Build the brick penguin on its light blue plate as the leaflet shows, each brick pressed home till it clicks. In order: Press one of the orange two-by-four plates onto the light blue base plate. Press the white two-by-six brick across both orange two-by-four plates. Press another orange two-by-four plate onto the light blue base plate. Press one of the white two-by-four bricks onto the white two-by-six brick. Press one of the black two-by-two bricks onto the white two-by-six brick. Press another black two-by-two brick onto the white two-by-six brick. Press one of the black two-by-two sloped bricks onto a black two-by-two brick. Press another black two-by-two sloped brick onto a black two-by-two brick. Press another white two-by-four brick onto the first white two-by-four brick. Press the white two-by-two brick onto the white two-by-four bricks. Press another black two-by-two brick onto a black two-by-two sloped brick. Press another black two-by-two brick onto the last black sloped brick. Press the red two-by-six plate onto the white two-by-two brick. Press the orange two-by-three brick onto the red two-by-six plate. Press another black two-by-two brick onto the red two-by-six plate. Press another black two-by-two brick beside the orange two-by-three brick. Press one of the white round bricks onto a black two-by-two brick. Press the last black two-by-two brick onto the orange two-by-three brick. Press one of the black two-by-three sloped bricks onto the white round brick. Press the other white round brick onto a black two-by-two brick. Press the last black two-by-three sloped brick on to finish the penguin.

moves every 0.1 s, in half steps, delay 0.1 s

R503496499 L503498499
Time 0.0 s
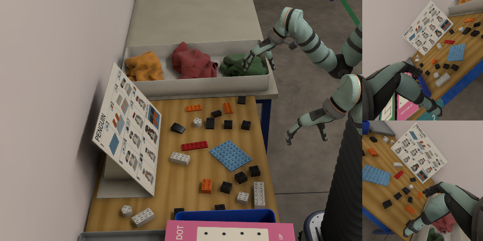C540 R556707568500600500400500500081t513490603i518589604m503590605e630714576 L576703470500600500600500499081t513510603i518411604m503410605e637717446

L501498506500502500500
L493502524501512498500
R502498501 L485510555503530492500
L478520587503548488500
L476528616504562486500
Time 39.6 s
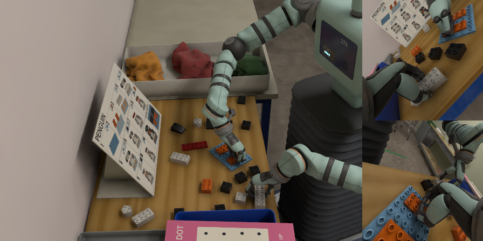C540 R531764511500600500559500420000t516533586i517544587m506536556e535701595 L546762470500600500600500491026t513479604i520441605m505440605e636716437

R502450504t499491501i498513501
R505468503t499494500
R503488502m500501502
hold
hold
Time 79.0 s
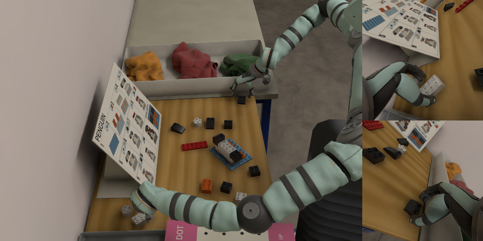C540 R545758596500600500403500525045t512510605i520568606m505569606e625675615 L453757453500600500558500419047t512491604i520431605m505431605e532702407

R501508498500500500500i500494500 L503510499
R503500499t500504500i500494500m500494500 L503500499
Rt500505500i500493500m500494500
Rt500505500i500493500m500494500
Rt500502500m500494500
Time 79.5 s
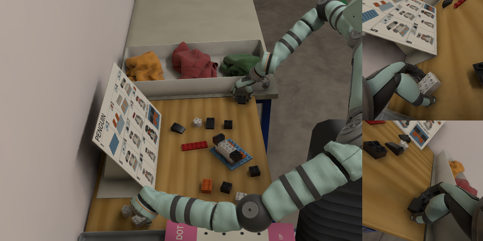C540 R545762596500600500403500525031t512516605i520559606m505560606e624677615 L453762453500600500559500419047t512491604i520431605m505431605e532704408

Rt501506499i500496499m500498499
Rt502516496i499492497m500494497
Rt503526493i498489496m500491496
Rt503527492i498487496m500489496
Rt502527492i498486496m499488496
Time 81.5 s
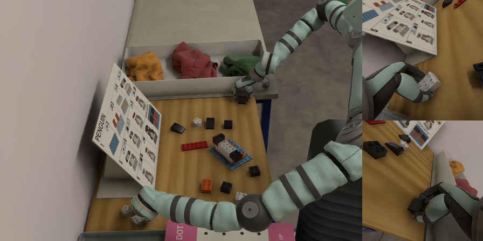C540 R545762596500600500403500525026t512518604i520556606m505557605e624677615 L453762453500600500559500419027t513480604i520441605m505440605e532704408

hold
hold
hold
hold
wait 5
R500474493500496500500 L507474504
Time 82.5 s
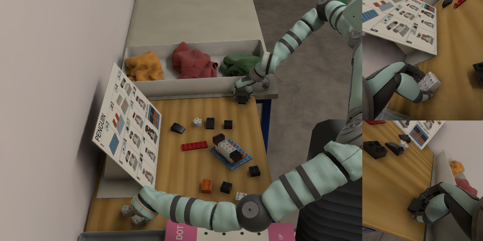C540 R545762596500600500403500525026t512518604i520556606m505557605e624677615 L453762453500600500559500419026t512480604i520441605m505441605e532704408

R496452485500494500500 L513452516500498500500
R486444464500488500500e486468500 L529446539500494500500
R477446441500484500500e469476496 L545450559500492500500
R471454428500482500500 L552460570500490500500
R469464424500482500500 L553468576501488498500
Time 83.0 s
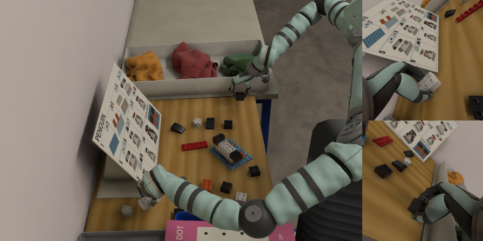C540 R540750586500600500401500515026t512518604i520556606m505557606e622671615 L460751463499600499562500422026t512480604i520441605m505441605e533701402

R472480433500484500500 L553472579501486498500
R480496448500488500500 L555478580501484498500
R491500470500492500500 L558486579501480498500
R499498490 L555492575500478500500
L546500564502480501500
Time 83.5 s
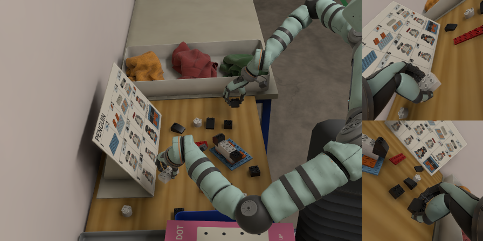C540 R535748573500600501400500503026t512518604i520556606m505557605e613673613 L474746483500600499573499431026t512480604i520441605m505441605e532702406

L534508549503482499500
L519506525
hold
Rt504526492i498485495m500488495 L501498498500500500500
hold
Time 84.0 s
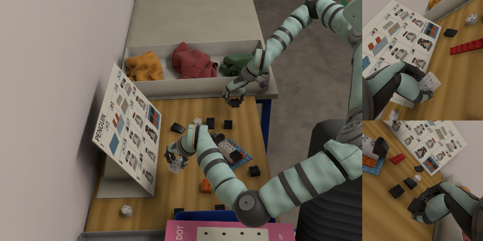C540 R535748573500600500400500503026t512518604i520556606m505557606e613673613 L481748494500600500581500441026t512480604i520441605m505441605e532705413

B500499501
B500495507
B501488517
B502479530
B502470542
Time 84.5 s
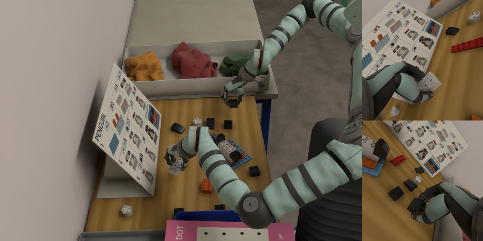C540 R532747572500600501400500499026t513518605i521556606m505557605e610673615 L481748491500600501583500444026t512480604i520441605m505441605e534705413

B503463552
B504457560
B505452567
B506449571
B506448574
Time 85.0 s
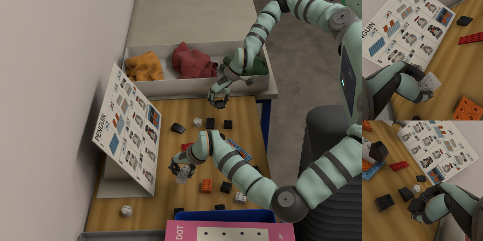C540 R518747572500600500403500477026t513518605i521556606m505557605e586673629 L487747481500600500593500464026t512480604i520441605m505441605e554705416

B506448575
B506449572
B506451568
B505456562
B503462554
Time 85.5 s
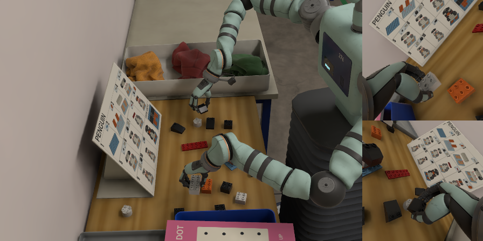C540 R502748567500600500412500453026t513518605i521556606m505557605e550673639 L495747471500600500599500488026t512480604i520441605m505441605e579705426

B502468544
B502476533
B502485522
hold
hold
